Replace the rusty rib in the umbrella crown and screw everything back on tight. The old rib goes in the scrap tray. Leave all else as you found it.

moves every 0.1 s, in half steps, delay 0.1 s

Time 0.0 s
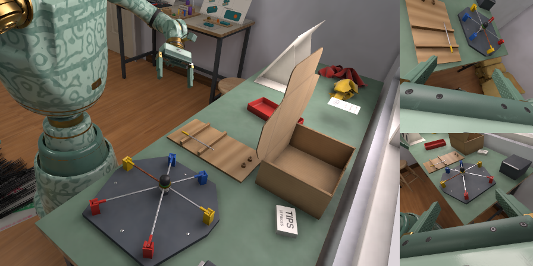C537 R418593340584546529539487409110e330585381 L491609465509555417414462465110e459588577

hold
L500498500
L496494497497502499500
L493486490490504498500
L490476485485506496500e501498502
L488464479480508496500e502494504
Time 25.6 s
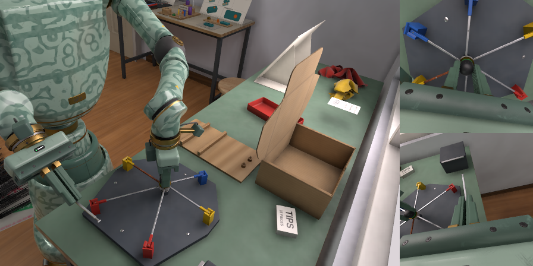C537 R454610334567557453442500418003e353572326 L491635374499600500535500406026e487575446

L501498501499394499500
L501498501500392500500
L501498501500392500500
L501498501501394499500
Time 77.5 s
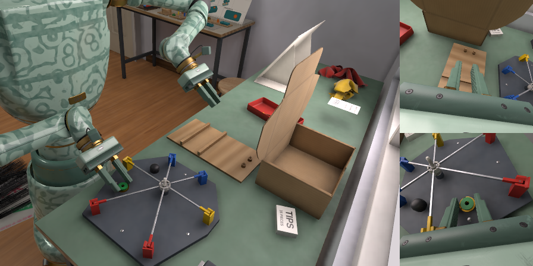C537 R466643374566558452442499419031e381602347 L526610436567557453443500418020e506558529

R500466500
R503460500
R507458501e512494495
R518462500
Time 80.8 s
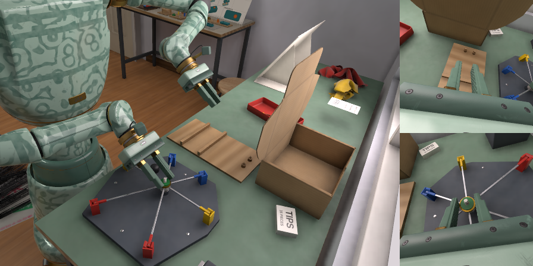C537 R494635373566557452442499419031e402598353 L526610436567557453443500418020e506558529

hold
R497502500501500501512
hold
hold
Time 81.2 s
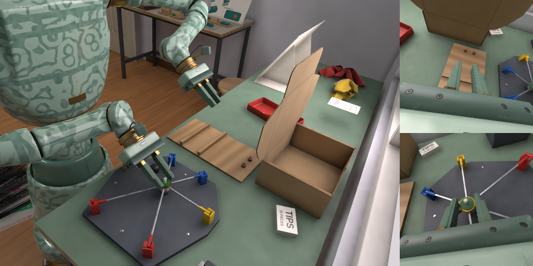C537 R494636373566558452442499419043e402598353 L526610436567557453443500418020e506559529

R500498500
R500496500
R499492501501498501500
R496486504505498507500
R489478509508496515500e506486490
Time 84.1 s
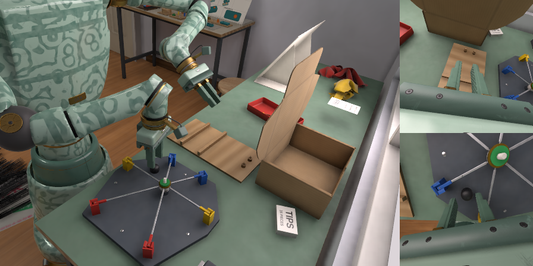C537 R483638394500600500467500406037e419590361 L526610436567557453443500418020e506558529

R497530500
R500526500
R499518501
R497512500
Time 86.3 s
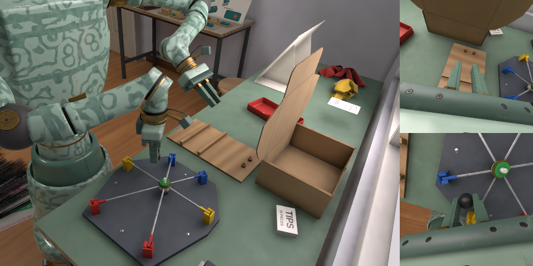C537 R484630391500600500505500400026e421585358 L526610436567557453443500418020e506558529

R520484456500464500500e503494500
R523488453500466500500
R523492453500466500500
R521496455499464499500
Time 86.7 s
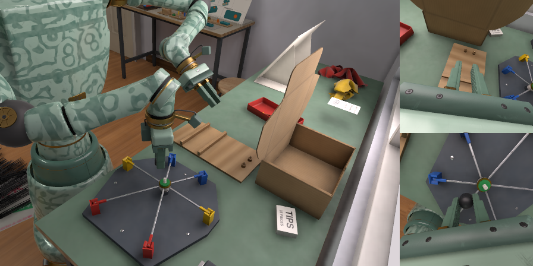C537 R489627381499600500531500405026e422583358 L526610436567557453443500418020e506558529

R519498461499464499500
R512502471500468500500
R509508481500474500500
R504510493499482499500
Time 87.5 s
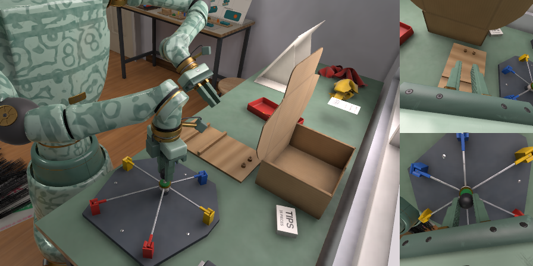C537 R492629374500600500557500418026e422583359 L526610436567557453443500418020e506558529

hold
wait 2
R499500499
R499502499500498500500
R497506500
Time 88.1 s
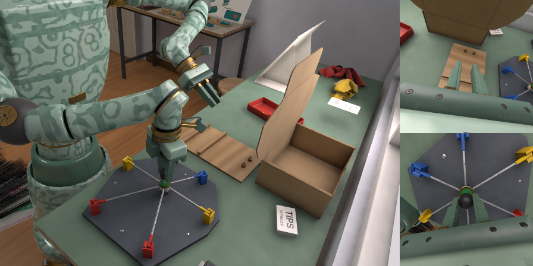C537 R492630374500600500557500418026e422583359 L526610436567557453443500418020e506558529

R497508500
R499510499
R500512500
R500512500
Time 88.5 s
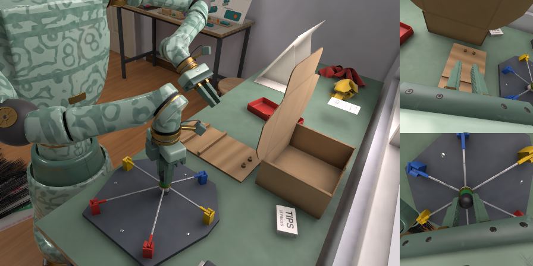C537 R492632374500600500557500418026e422584359 L526610436567557453443500418020e506558529

R500510500
R499508501
R499504501
R500502500501500499500
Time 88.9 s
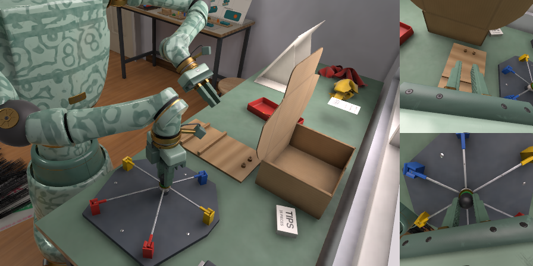C537 R492634374500600500557500418026e422585360 L526610436567557453443500418020e506558529

hold
hold
R499500501499540499500
R499502501499580499500
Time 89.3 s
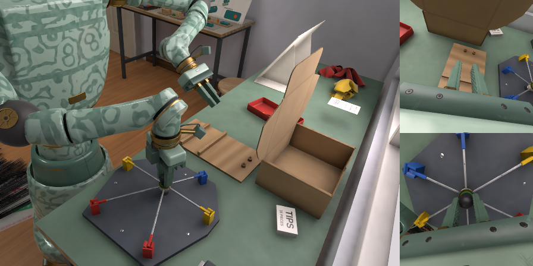C537 R492634374500600500547500412026e421585359 L526610436567557453443500418020e506558529

R500502500501598499500
R500502500501606499500
R500502500501610499500
R500502500501610499500
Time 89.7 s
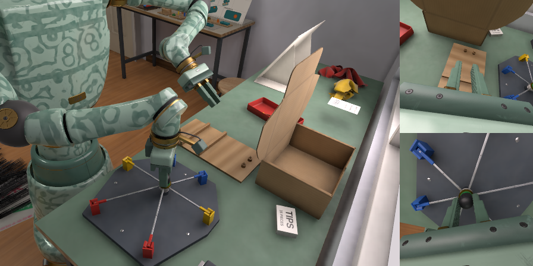C537 R492634374500600500482500402026e421585359 L526610436567557453443500418020e506558529

R500502500500610500500
R500502500500610500500
R500502500500610500500
R500502500501610499500
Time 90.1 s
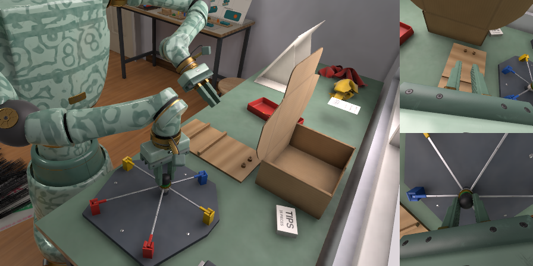C537 R492634374500600500415500447026e422585359 L526610436567557453443500418020e506558529

R500502500501612499500e497508503
R500502500500612500500
R500502500500610500500
R499502499500610500500
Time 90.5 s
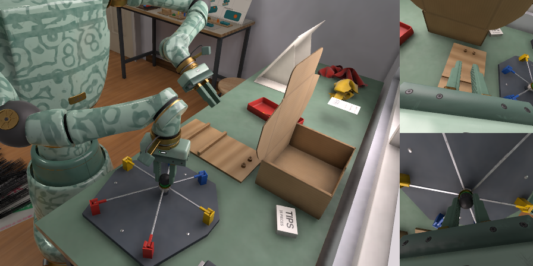C537 R492634374500600500407500537026e422585360 L526610436567557453443500418020e506558529

R499502499501610499500
R499502499501610499500
R499502499500612500500
R500502500500612500500
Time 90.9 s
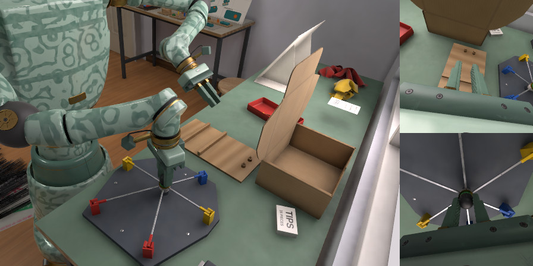C537 R492634374501600500456500590026e421585359 L526610436567557453443500418020e506558529

R500502500500610500500
R499502499501610499500
R497502500501610499500
R497502500500610500500
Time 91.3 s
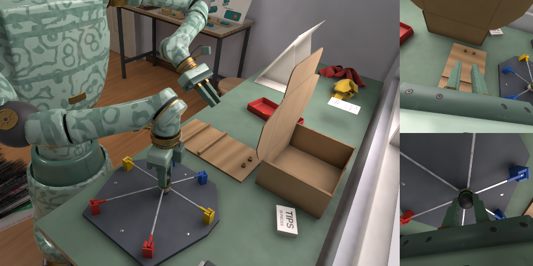C537 R492634374501600500537500593026e421585359 L526610436567557453443500418020e506558529

R500502500501610501500
R500502500503610500500e500506506
R499502501501612499500
R499502501501610499500
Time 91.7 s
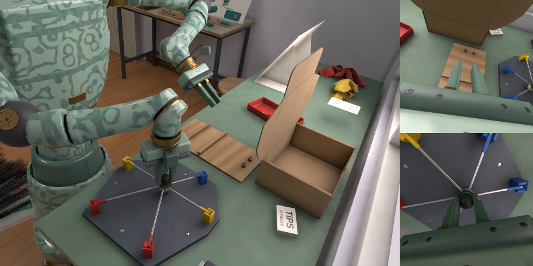C537 R492634374500600500594500535026e421585360 L526610436567557453443500418020e506558529

R499502501500602500500
R499502501500590500500
R500502500501556499500
hold
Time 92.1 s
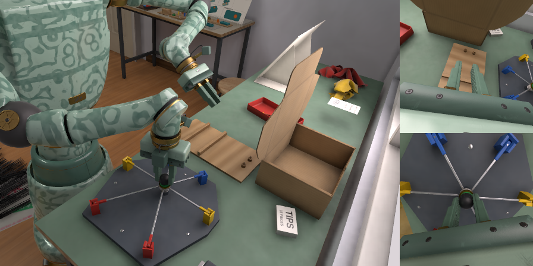C537 R492634374500600500594500466026e421586360 L526610436567557453443500418020e506558529

hold
hold
R499502501500500500512
hold
hold
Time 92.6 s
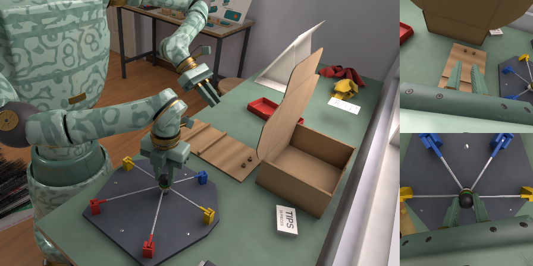C537 R492634374500600500593500462034e421586360 L526610436567557453443500418020e506558529

R500498500
R500498500500484500500
R500498500500458500500
R500500500500430500500
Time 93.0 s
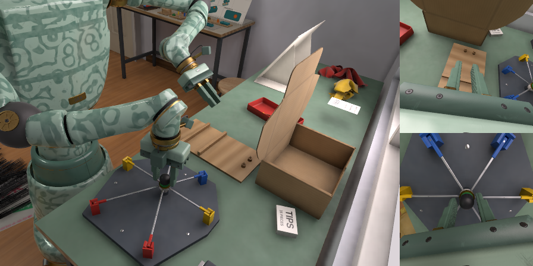C537 R492635374500600500596500471038e421586360 L526610436567557453443500418020e506558529

R500500500499406499500
R499498499497394500500
R497498500499390501500
R500498500499390501500
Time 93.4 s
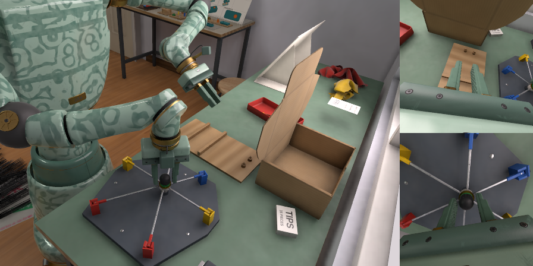C537 R492635374500600500595500531038e421586360 L526610436567557453443500418020e506558529

R500500500500390500500
R500498500500390500500
R499498501499390501500
R499498501499390501500
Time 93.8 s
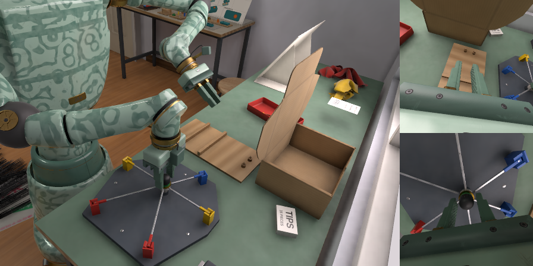C537 R492635374501600500541500591038e421585359 L526610436567557453443500418020e506558529

R500500500499390501500
R499500499500390500500
R499500501500390500500
R499500501499390501500
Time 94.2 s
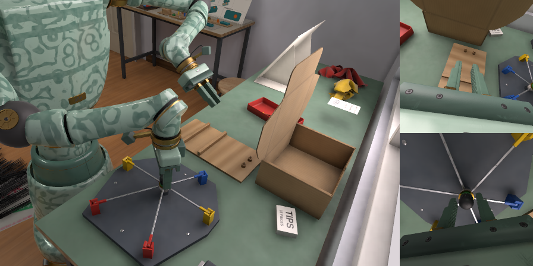C537 R492634374500600500460500592038e421585359 L526610436567557453443500418020e506558529

R500498500499390501500
R500498500500390500500
R497500500500390500500
R497500500500390500500
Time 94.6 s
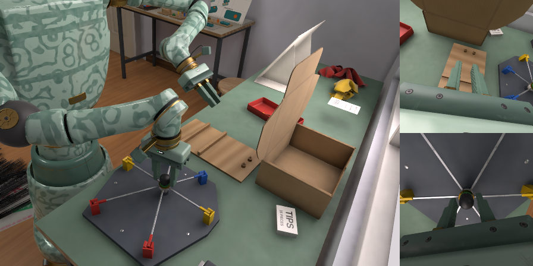C537 R492634374500600500405500532038e422585359 L526610436567557453443500418020e506558529

R500498500500390500500
R500498500499392499500
R499500501499390499500
R499500501499390501500e500504506
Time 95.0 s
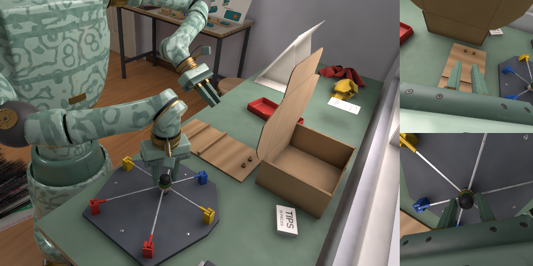C537 R492634374500600500413500451038e421585359 L526610436567557453443500418020e506558529

R500498500499390501500
R500498500500390500500
R500498500500390500500
R500500500500390500500
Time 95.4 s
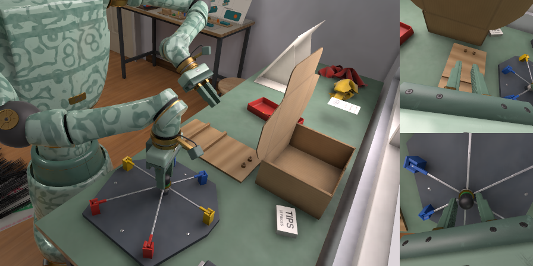C537 R492634374500600500478500403038e421585359 L526610436567557453443500418020e506558529

R499500501500390500500
R497498500499400499500
R499498499499418499500
R500500500499444501500
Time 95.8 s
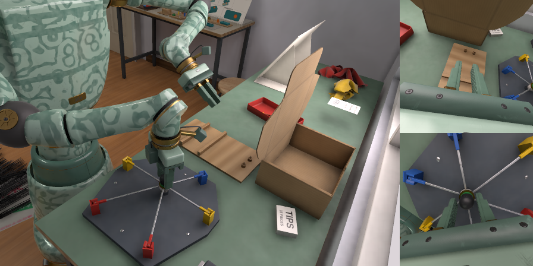C537 R492634374501600500555500416038e421585359 L526610436567557453443500418020e506558529

hold
R499498501500494500500
hold
hold
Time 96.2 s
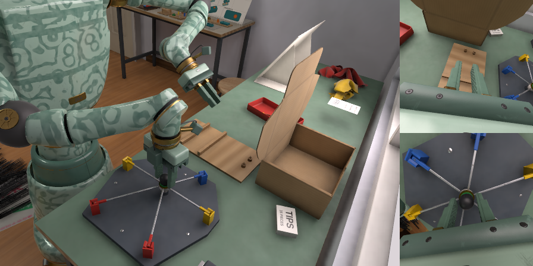C537 R492634374500600500574500433038e421585359 L526610436567557453443500418020e506558529

R500500500500502500462
hold
hold
hold
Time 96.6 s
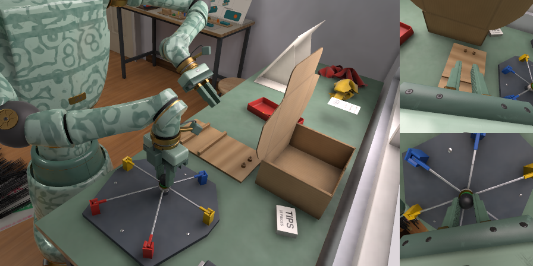C537 R492634374500600500574500432026e421585359 L526610436567557453443500418020e506558529

R500498500500514500500
R500498500500542500500
R500500500501570499500
R499500501501592499500
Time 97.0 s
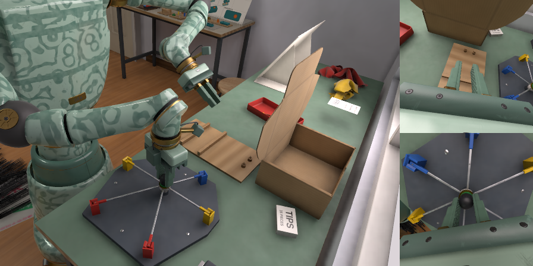C537 R492634374500600500563500422026e422585359 L526610436567557453443500418020e506558529

R500500500501606499500
R500500500500610500500
R500500500500610500500
R500500500499610499500e499506504
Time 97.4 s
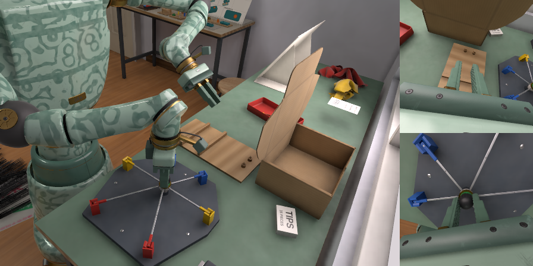C537 R492635374500600500482500402026e422585359 L526610436567557453443500418020e506558529

R500500500500610497500
R500500500501610499500
R500500500501610499500
R500500500500610500500
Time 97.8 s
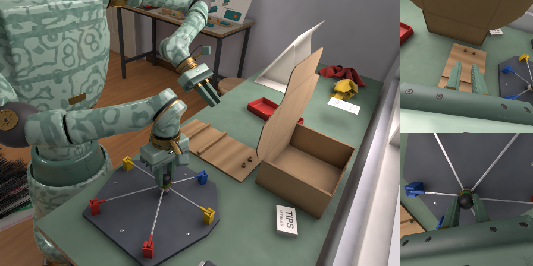C537 R492635374500600501415500447026e421585359 L526610436567557453443500418020e506558529

R500500500500610500500
R500500500500610500500
R500500500500610500500
R500500500500610500500
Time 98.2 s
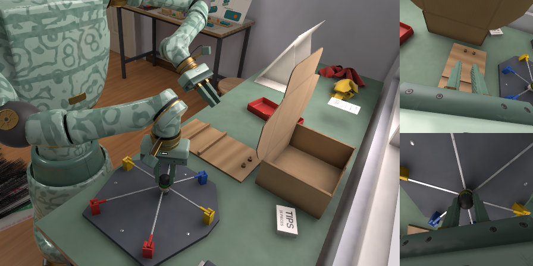C537 R492635374500600500404500527026e422585360 L526610436567557453443500418020e506558529

R499500499501610499500
R499500499500610497500
R499500499500610500500
R500500500500610500500e502504507
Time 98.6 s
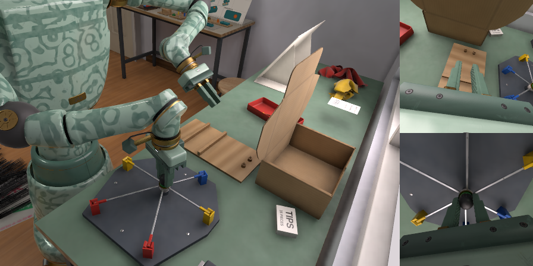C537 R492635374501600500455500589026e421585359 L526610436567557453443500418020e506558529

R500500500500610500500
R500500500500610500500
R499500499501610499500
R497500500501610499500
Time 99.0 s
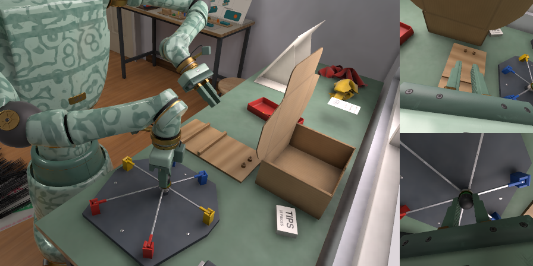C537 R492635374500600500536500593026e421586360 L526610436567557453443500418020e506558529

R499500501500610500500
R499500501500610500500
R499500501501610499500
R499500501501610499500
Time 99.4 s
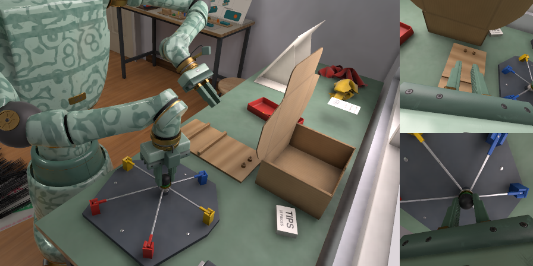C537 R492635374500600500589500545026e421586360 L526610436567557453443500418020e506558529

R500500500501600499500
R500500500500582500500
R500500500500556500500
R499500501500526500500
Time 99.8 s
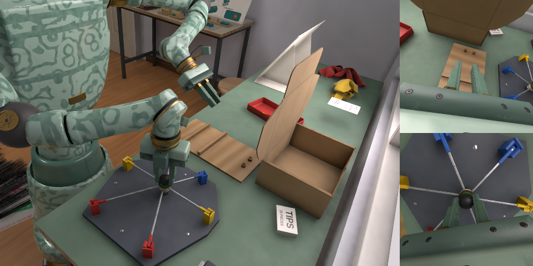C537 R492635374500600500596500474026e421586360 L526610436567557453443500418020e506558529

hold
hold
R500500500501500499512
hold
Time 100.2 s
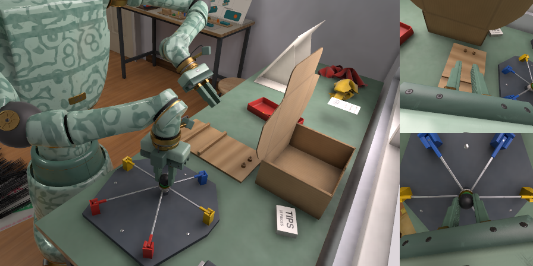C537 R492635374500600500593500463026e421586360 L526610436567557453443500418020e506558529

hold
hold
R499498501500494500500
R499498501499470501500
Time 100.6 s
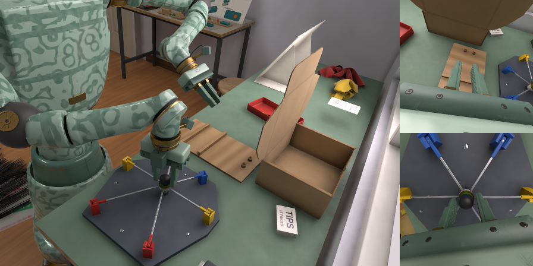C537 R492635374501600500593500462038e421586360 L526610436567557453443500418020e506558529

R499500499499444501500
R500500500500418500500
R500498500500400500500
R499498499500392500500
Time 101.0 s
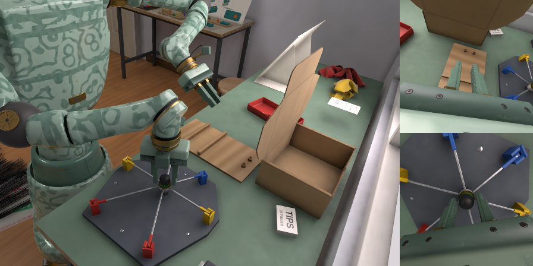C537 R492635374500600500599500511038e421586360 L526610436567557453443500418020e506558529

R499498499499390501500
R499498501499390501500
R499498501500390500500
R500500500500390500500
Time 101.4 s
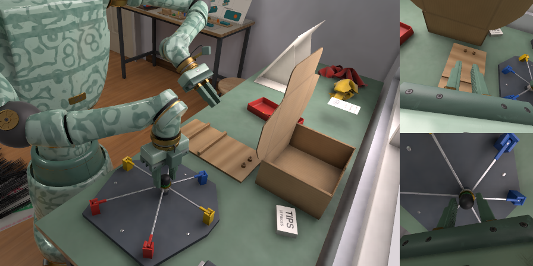C537 R492635374500600500567500574038e421585360 L526610436567557453443500418020e506558529

R500500500499390501500
R499498501499390501500
R499498501500390500500
R499500499500390500500
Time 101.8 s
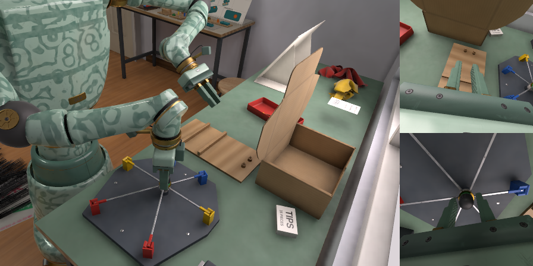C537 R492635374500600500480500598038e421585359 L526610436567557453443500418020e506558529

R499500499500390500500
R499500501500390500500
R499498501499390499500
R500498500497390500500e500504506
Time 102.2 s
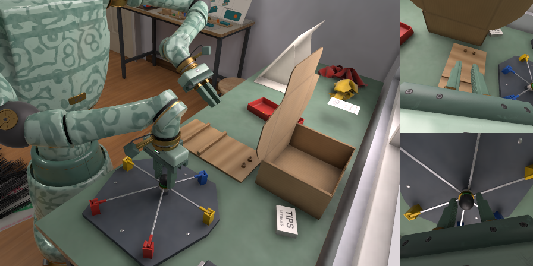C537 R492635374500600501419500559038e421585359 L526610436567557453443500418020e506558529

R500500500499390501500
R499500501499390501500
R500498500500390500500
R500498500500390500500
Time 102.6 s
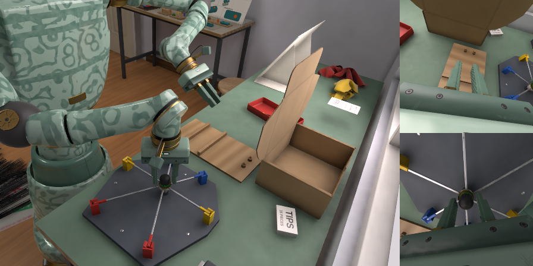C537 R492635374500600500402500480038e421585360 L526610436567557453443500418020e506558529

R500498500500390500500
R499498499500390500500
R499500499499390499500
R499500501499390499500
